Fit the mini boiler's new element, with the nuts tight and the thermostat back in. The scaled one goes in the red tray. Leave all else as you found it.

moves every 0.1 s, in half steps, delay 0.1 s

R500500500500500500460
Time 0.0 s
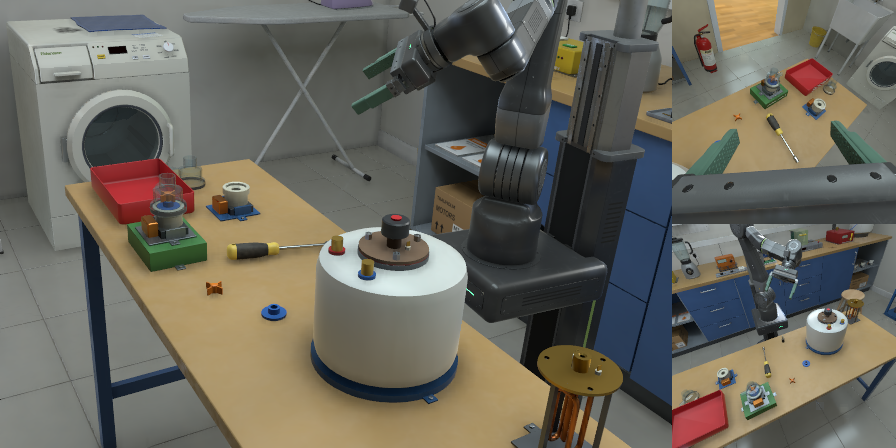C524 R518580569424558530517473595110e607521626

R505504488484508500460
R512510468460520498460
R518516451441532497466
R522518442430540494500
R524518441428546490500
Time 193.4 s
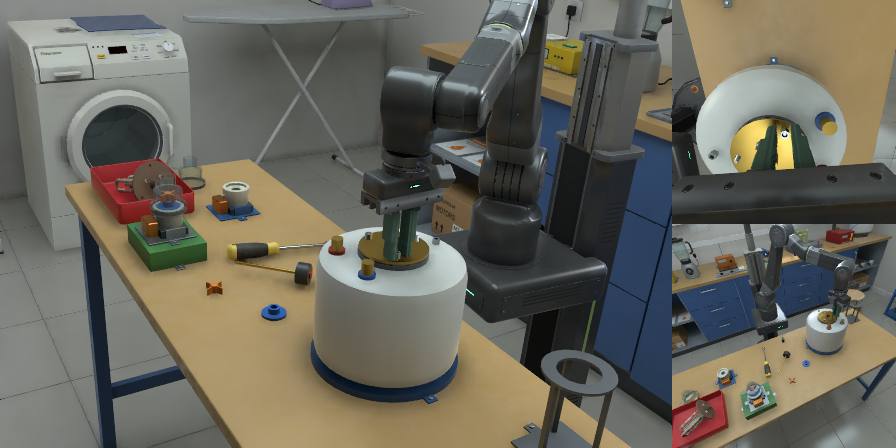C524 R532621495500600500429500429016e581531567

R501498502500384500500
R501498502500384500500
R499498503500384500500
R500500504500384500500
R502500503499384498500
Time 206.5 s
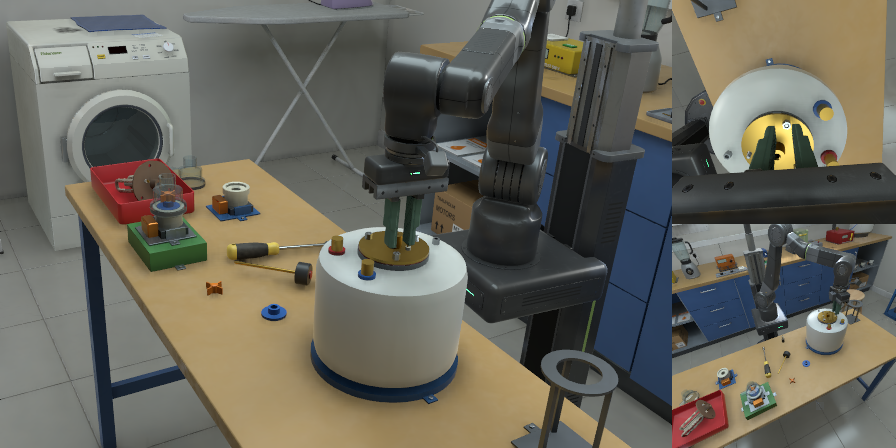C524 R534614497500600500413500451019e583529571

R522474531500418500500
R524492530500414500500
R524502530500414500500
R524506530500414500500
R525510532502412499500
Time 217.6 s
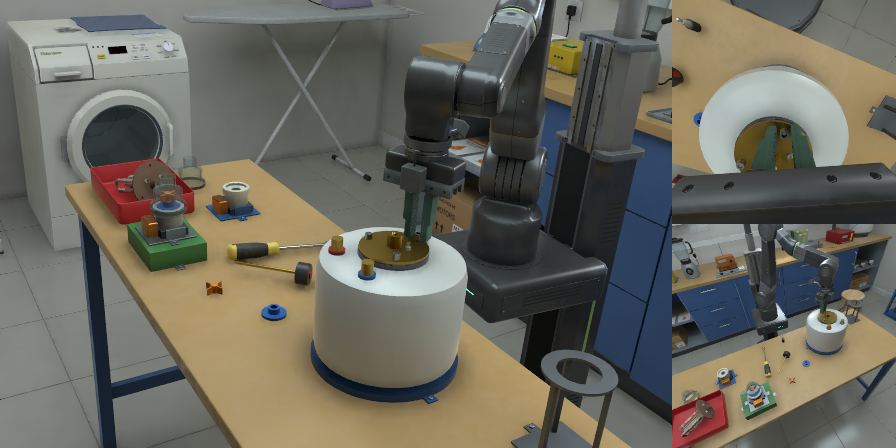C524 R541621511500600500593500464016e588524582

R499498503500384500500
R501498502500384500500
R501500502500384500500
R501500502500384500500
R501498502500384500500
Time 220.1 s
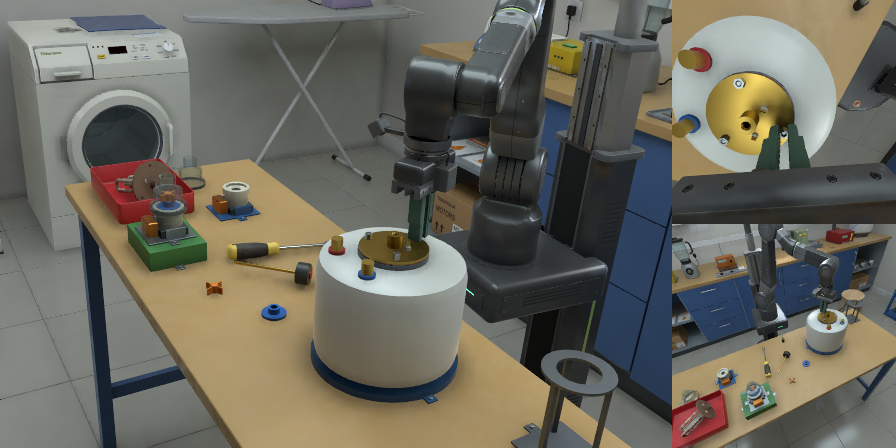C524 R541620511500600500572500570009e588524582

R500498504500616500500
R500498504502616499500
R500498504502616499500
R500498504500616500500
R500498504500614500500
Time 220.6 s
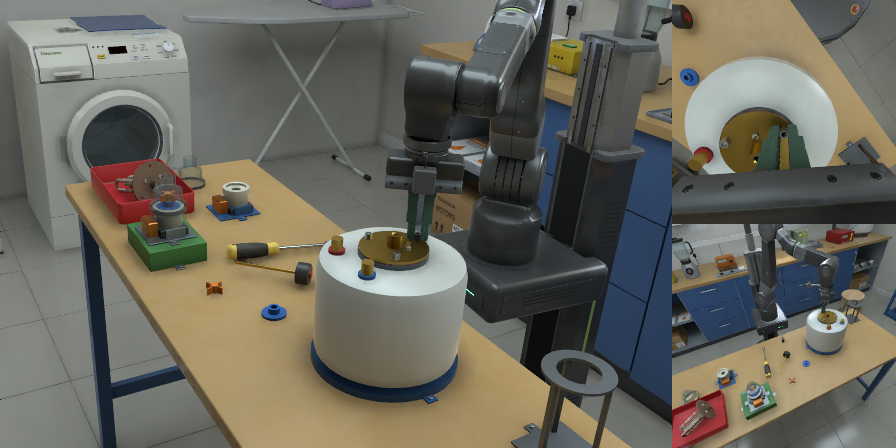C524 R541621511500600499595500468009e588524582

R500498504502614499500
R500498504502616499500
R500498504500616500500
R500498504500616500500
R500498504500616500500
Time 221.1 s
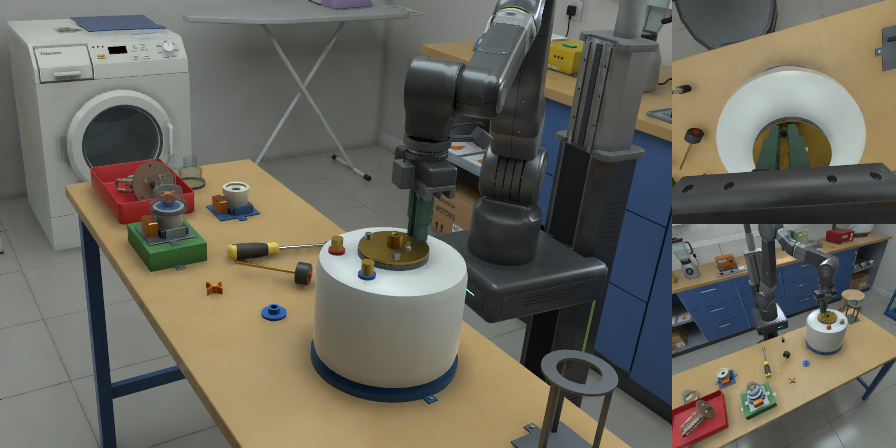C524 R541621511500600500516500401009e588524582

R502498503500616500500
R502498503500616500500
R502498503500616500500
R501498502500616500500
R501498502500608500510
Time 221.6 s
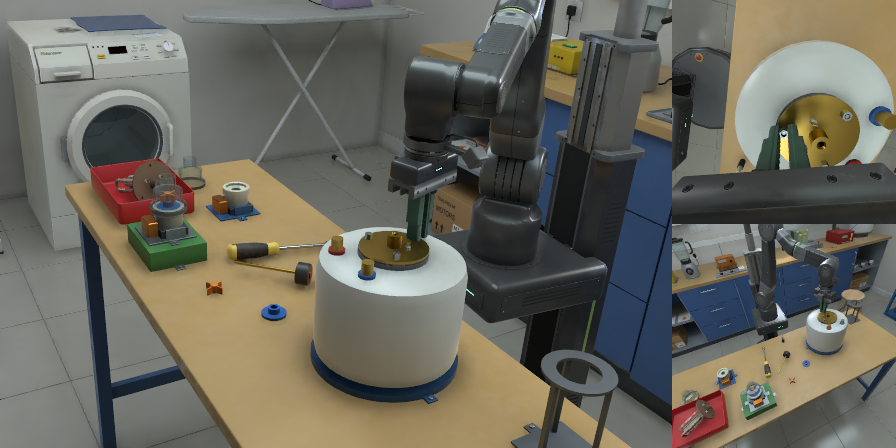C524 R541621511500600500420500440009e588524582

R501498502500568500507
hold
hold
hold
hold
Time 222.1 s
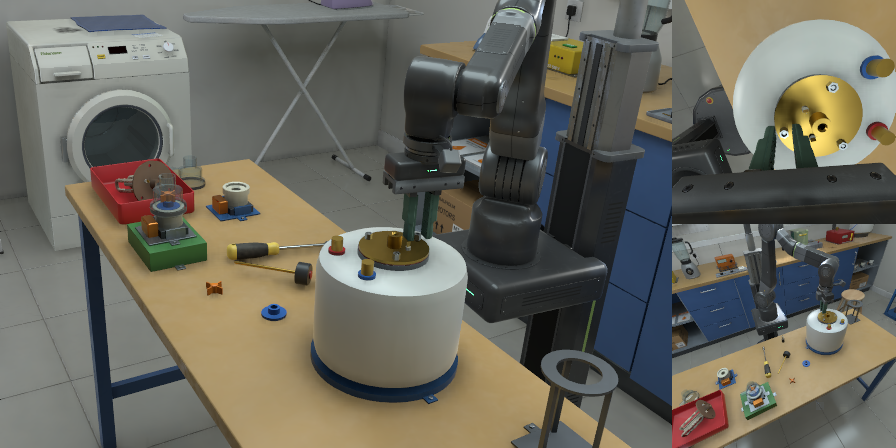C524 R541620511500600500406500467016e588524582

hold
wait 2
R499498503500452500500
R499498503500404500500
R499500503498386501500
R501500502500384500500
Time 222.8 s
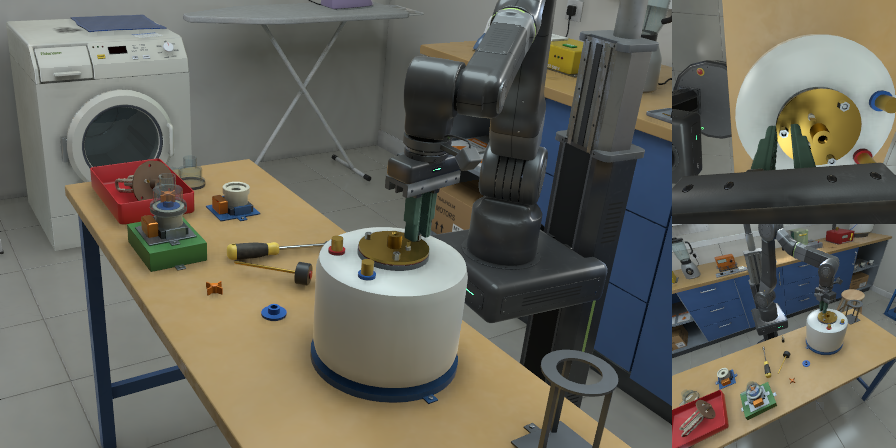C524 R541621511500600500439500421016e588524582

R501498502500384500500
R501498502500384500500
R500500504500384500500
R501500502500384500500
R501498502500384500500
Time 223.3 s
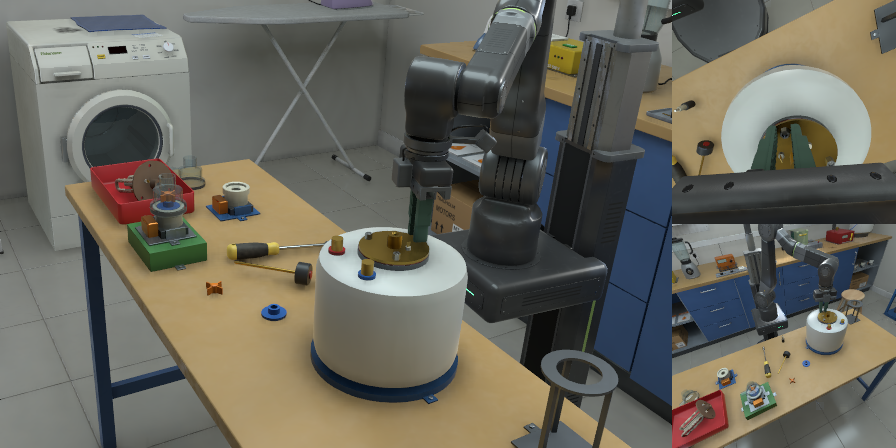C524 R541621512500600500542500409016e588524582

R501498502500384500500
R499500503500386500500
R499500503500386500500
R501498502500384500500
R501498502500384500500
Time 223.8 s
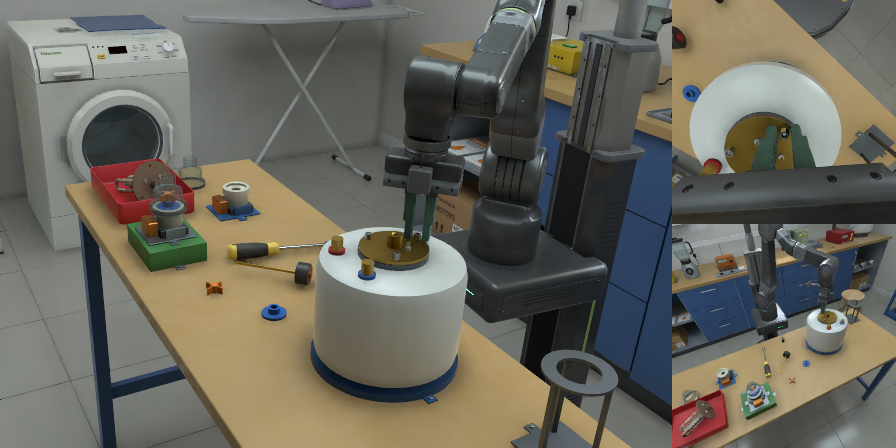C524 R541621512500600500600500495016e588524582

R499500503500384500500
R499500503500384500500
R501498502500384500500
R501498502500384500500
R501500502498384501500
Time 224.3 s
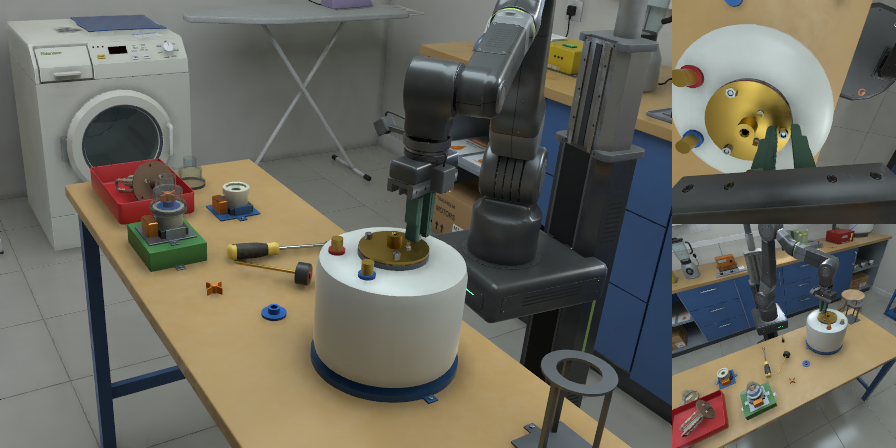C524 R541621512500600500550499586016e588524582

R499500503498384501500
R499498503500384500500
R501498502500384500500
R501500502500384500500
R501498502500392500484
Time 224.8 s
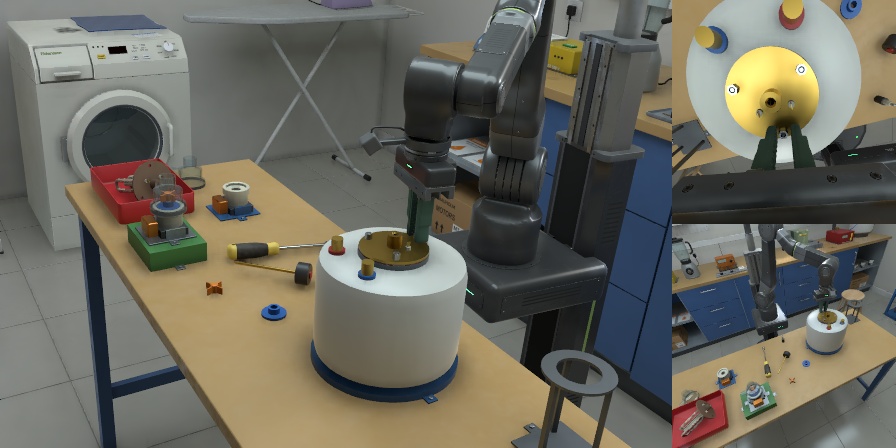C524 R541621512500600500446500584016e588524582

R501498502500434500500
R499498503498476501500
R499500503
hold
hold
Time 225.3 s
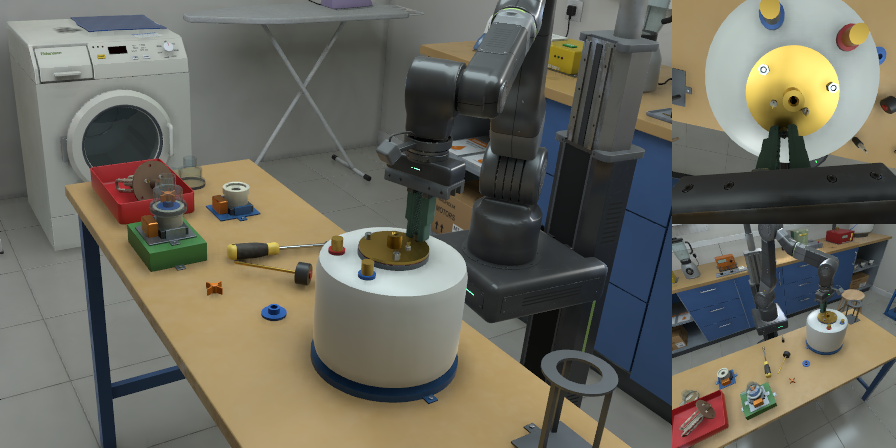C524 R541621511500600500424500565009e588524582

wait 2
R499500503500550500500
R499500503500598500500
R499500503500614500500
R499500503500616500500
R499500503500618500500
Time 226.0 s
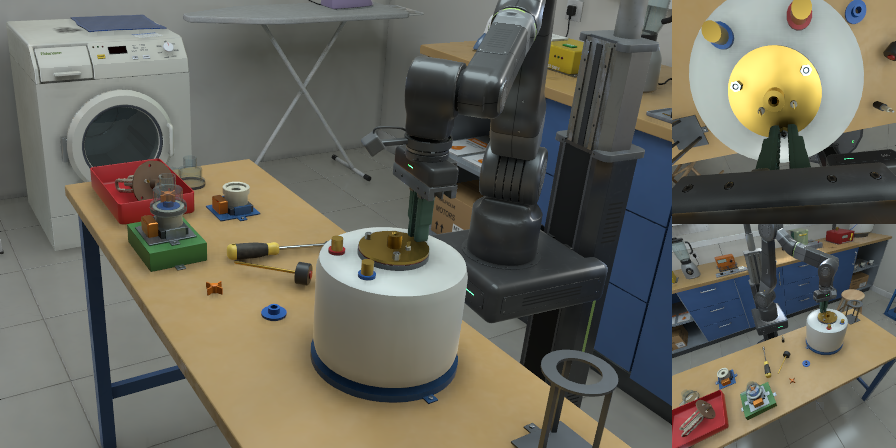C524 R541621511500600500481500598009e588524582

R499500503500616500500
R499500503500616500500
R499500503500616500500
R499500503500616500500
R500498504500616500500
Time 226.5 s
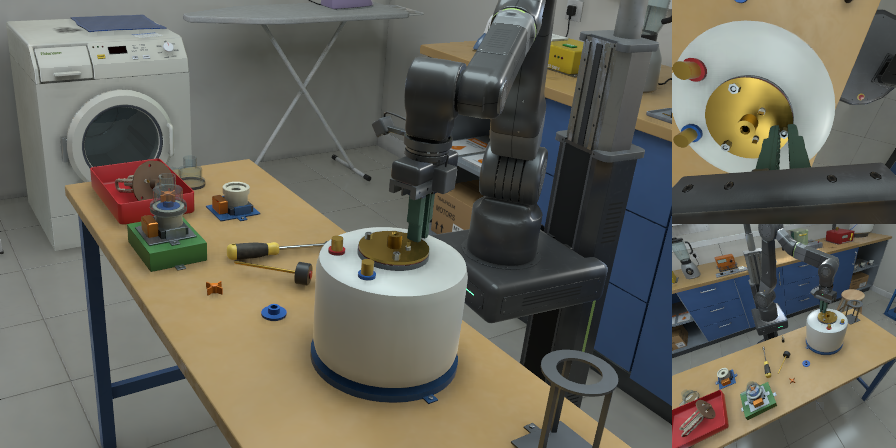C524 R541621511500600500578500562009e588524582

R500498504500616500500
R500498504500616500500
R500498504500616500500
R500498504500616500500
R500498504500616500500
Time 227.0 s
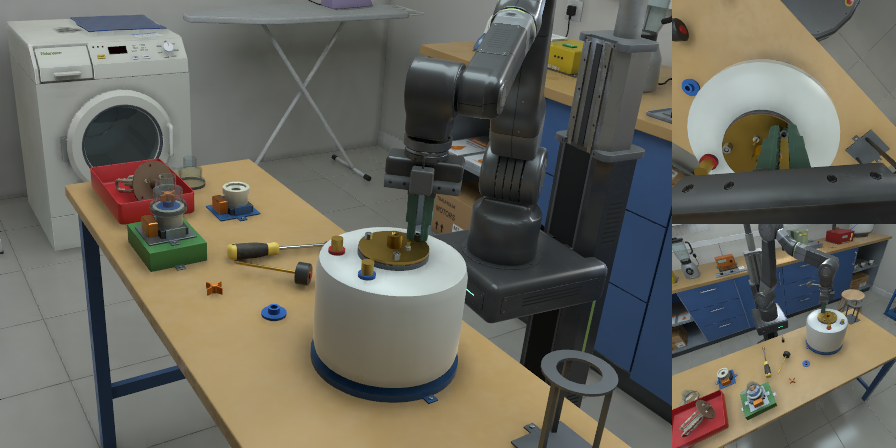C524 R541621511500600500591500459009e588524582

R500498504500616500500
R500498504500616500500
R500498504500616500500
R500498504500616500500
R500498504500616500500
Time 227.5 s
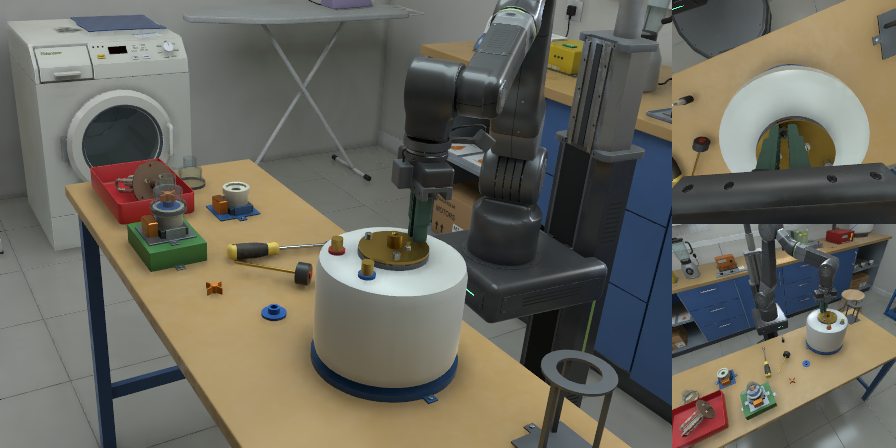C524 R541621511500600500505500400009e588524582

R502498503500616500500
R502498503500616500500
R501498502500616500500
R501498502500608500510
R499498503500566500507
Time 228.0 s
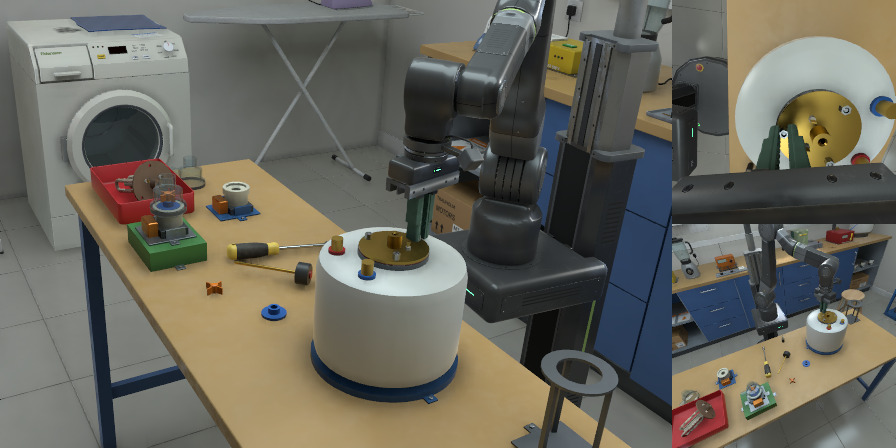C524 R541621511500600500414500449009e588525582

R499498503500524500500
hold
hold
R501498502
hold
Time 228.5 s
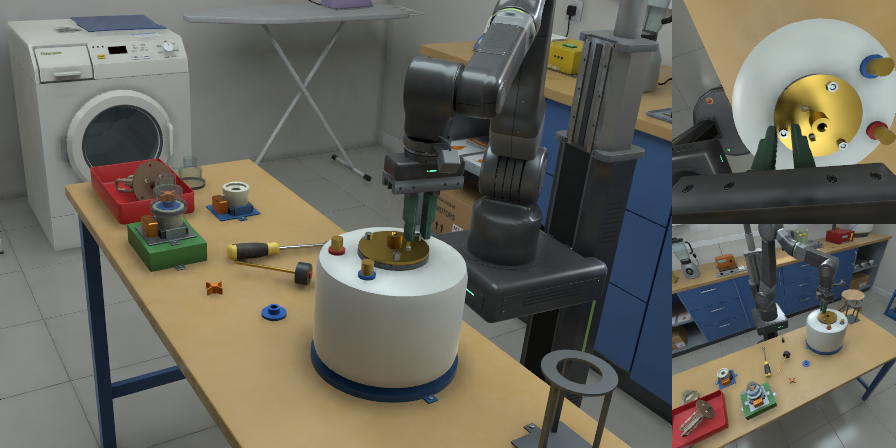C524 R541621512500600500406500467016e588525582

hold
hold
R501500502500450500500
R501500502500402500500
R499498503500386500500
R499498503500386500500
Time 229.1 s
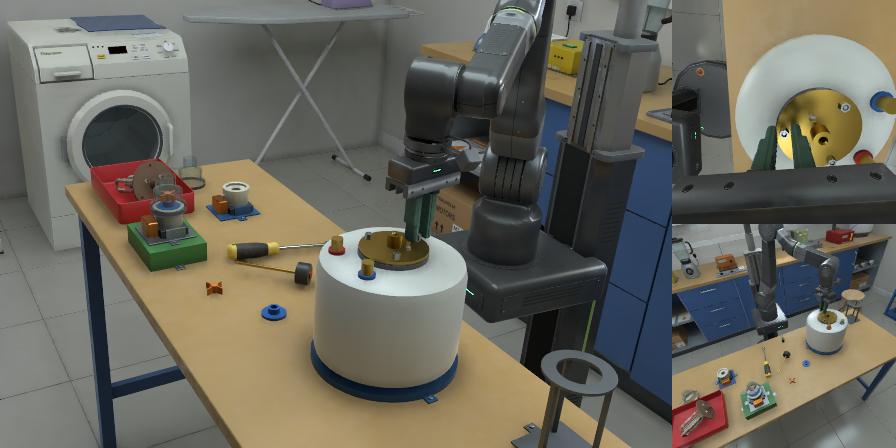C524 R541621511500600500439500421016e588525582

R501498502499384498500
R501500502499384498500
R499500503500384500500
R499500503500384500500
R501498502500384500500
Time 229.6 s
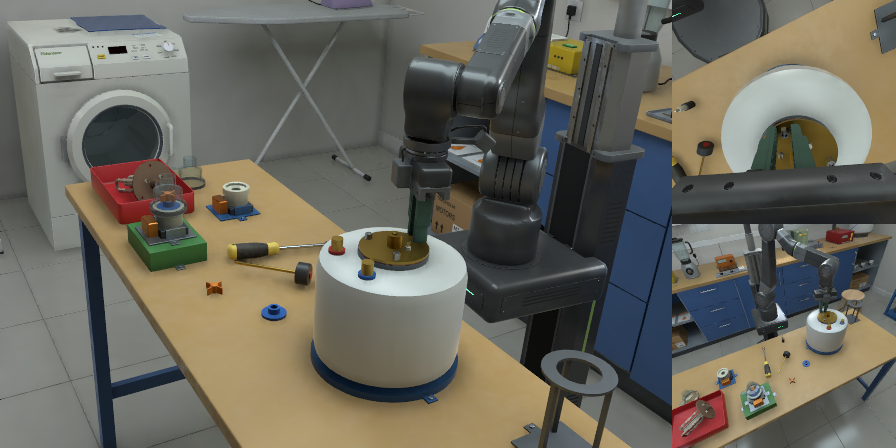C524 R541621512500600500542500409016e588525582

R501498502498384501500
R501498502500384500500
R501500502500384500500
R501500502500384500500
R499498503500384500500
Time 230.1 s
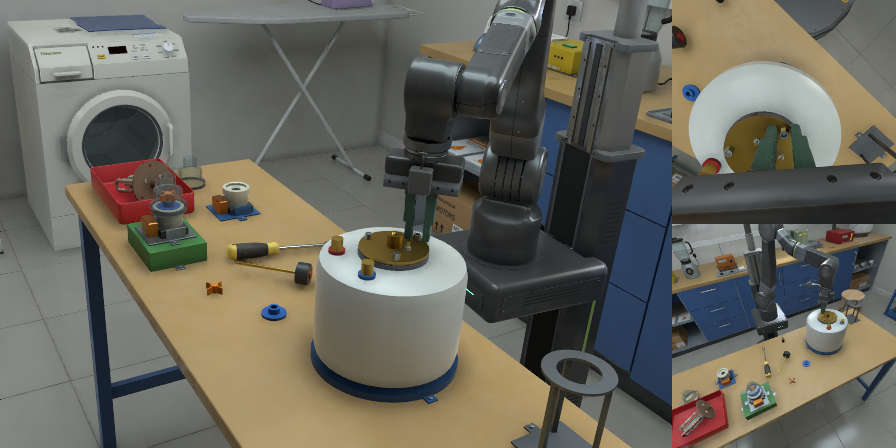C524 R541621511500600500600500495016e588524582

R499498503500384500500
R499500503500386500500
R501500502500386500500
R501500502500384500500
R501498502500384500500
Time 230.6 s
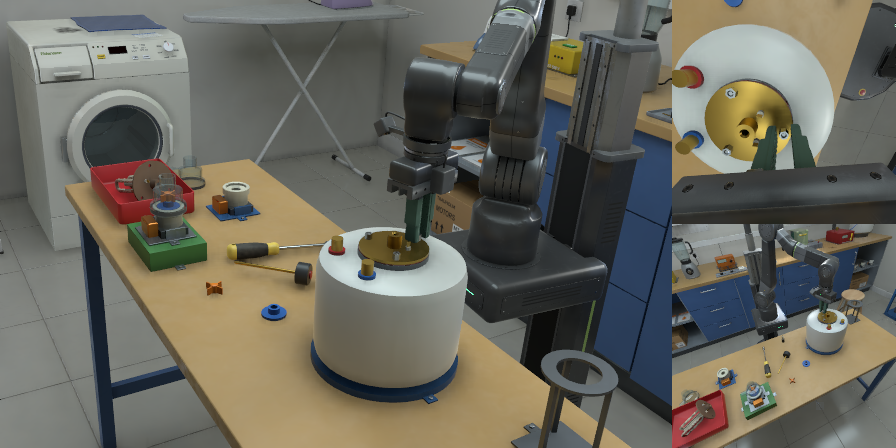C524 R541621511500600500550500586016e588525582

R499498503498384501500
R499498503498384501500
R501500502500384500500
R501500502500384500500
R501498502500392500484
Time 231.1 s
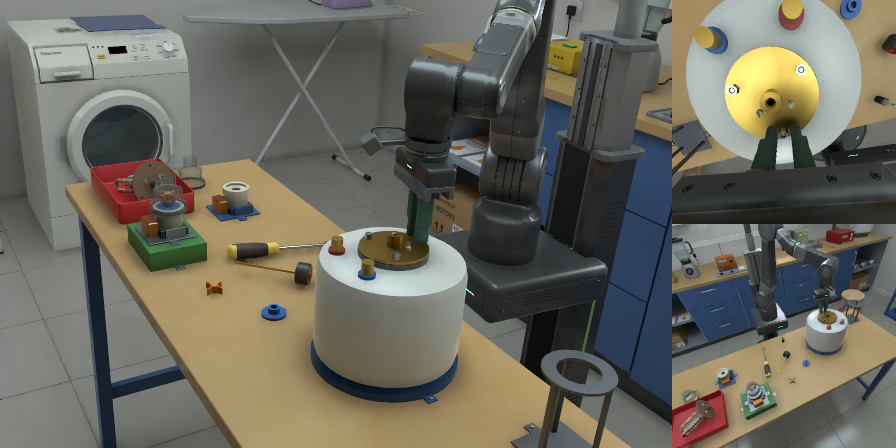C524 R541621511500600500447500585016e588524582

R499498503500432500500
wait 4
R499500503500500500500
hold
hold
R499500503500548500500
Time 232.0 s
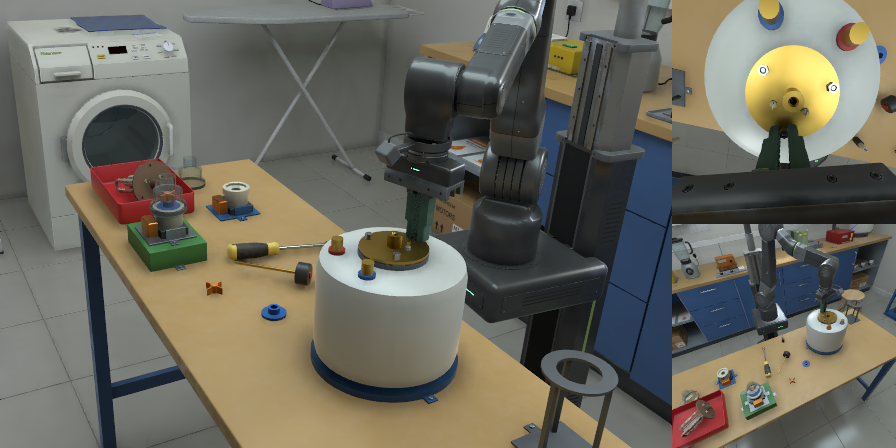C524 R541621511500600500424500565009e588524582

R499500503500598500500
R499500503500614500500
R499500503500614500500
R499498503500616500500
R499498503500616500500
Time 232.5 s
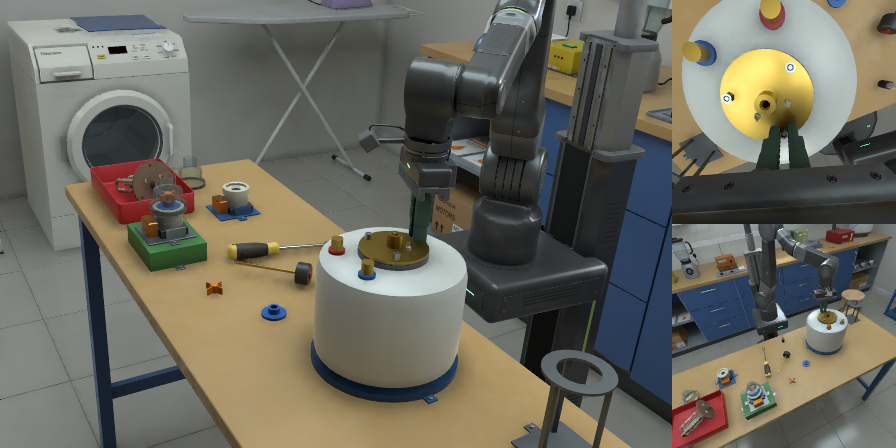C524 R541621511500600500503500600009e588524582

R499498503500616500500
R499498503500616500500
R499498503500616500500
R499498503500616500500
R500498504500616500500
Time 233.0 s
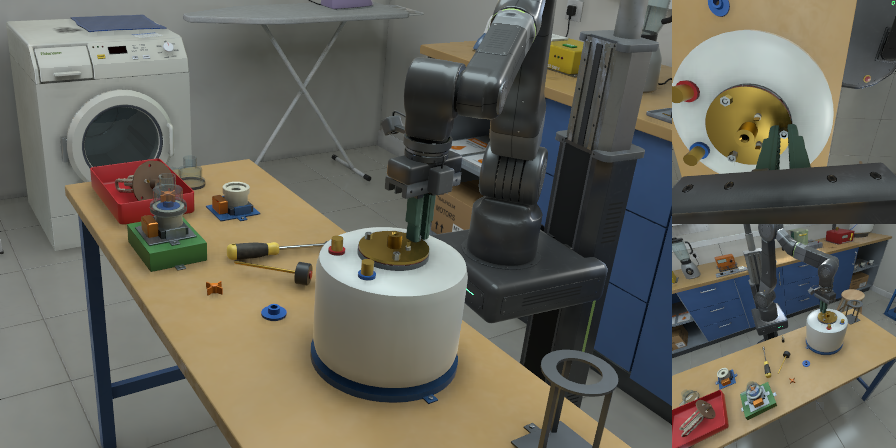C524 R541621511500600500590500543009e588524582

R500498504500616500500
R500498504500616500500
R500498504500616500500
R500498504499616498500
R500498504499616498500
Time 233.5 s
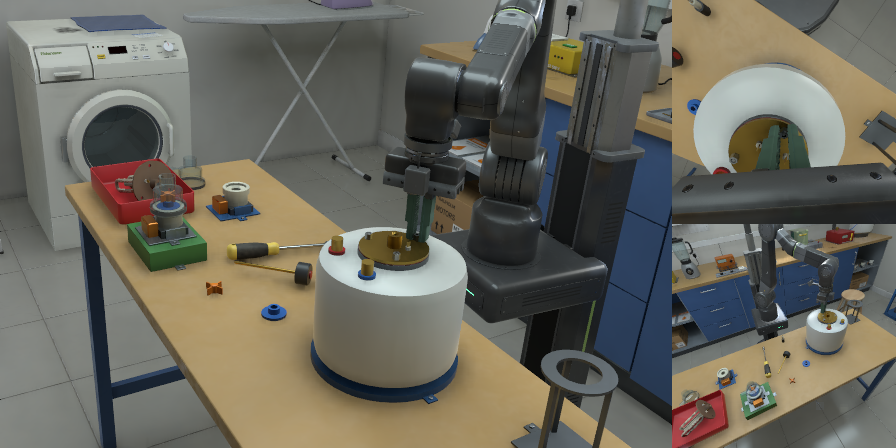C524 R541621511500600500580500440009e588524582

R500498504500614500500
R500498504500614500500
R500498504500616500500
R500498504500616500500
R499498503499616498500
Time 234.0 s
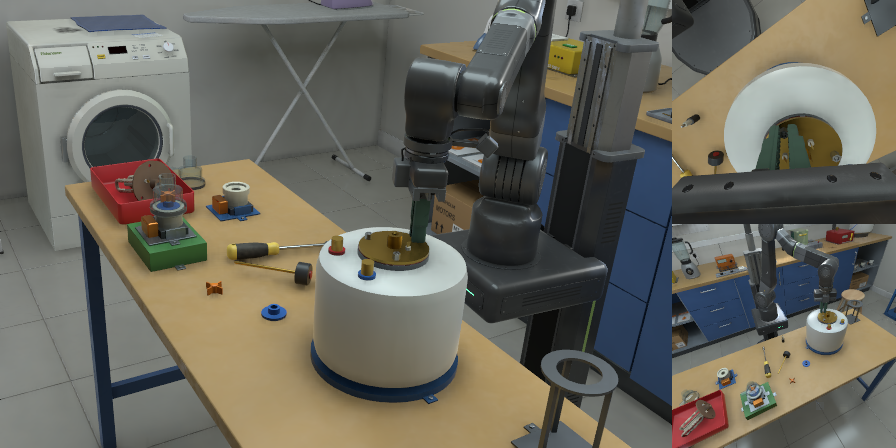C524 R541621511500600500484500401009e588524582

R499498503499616498500
R499498503500616500500
R499498503500608500510
R499498503500568500507
R499498503500524500500
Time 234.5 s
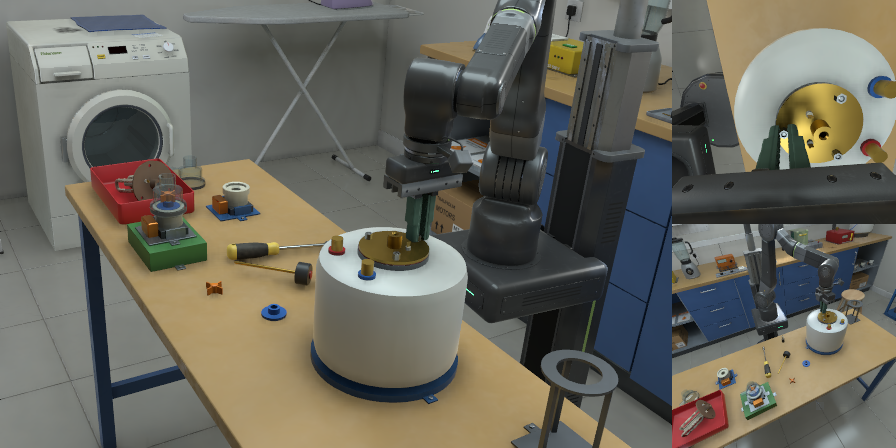C524 R541621511500600500407500463010e588524582

hold
hold
hold
hold
hold
R501498502500452500500
